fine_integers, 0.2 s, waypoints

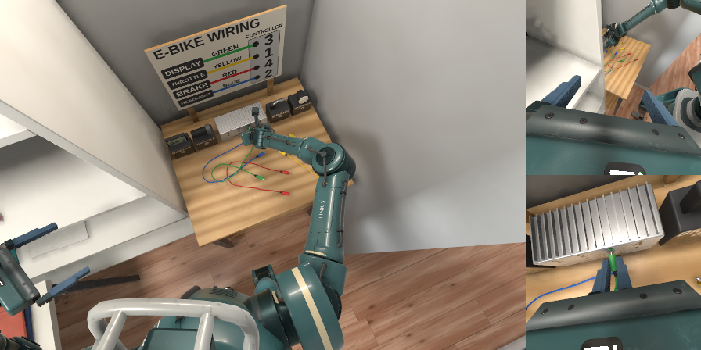R 634 -302 867, 57 1 -82, 1 -100 -1, 11. L 335 213 1252, 34 -75 -56, -94 -33 -13, 110. Base. Camera 159 -172 1836, 29 -10 -95, -37 -93 -1
63369,-30195,86704,-29928,-86,-9292,1134,33527,21257,125198,19450,-14785,11366,11000,0,0,0

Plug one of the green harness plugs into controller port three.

63890,-30199,86692,-29872,-92,-9438,28,33600,21158,125132,19409,-14816,11367,11000,59,6,-2
